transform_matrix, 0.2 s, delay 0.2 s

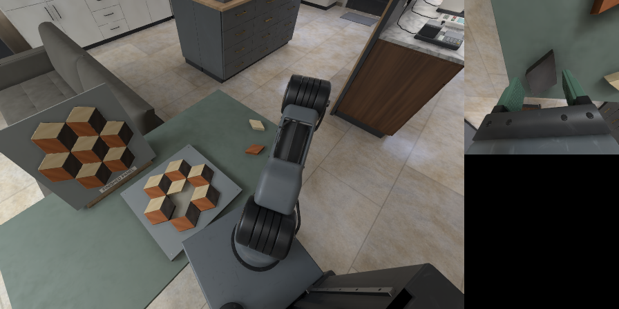R 370 -417 876, 0 0 -100, 87 50 0, 68. Base. Camera 1 128 1600, 48 -31 -82, -54 -84 0
matrix: -0.497 0.868 0.002 0.370 0.868 0.497 0.000 -0.417 -0.001 0.002 -1.000 0.876; gripper: 0.068
base: 0.000 0.000 0.000

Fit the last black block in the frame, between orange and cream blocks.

matrix: -0.504 0.864 0.002 0.371 0.864 0.504 0.000 -0.417 -0.001 0.002 -1.000 0.866
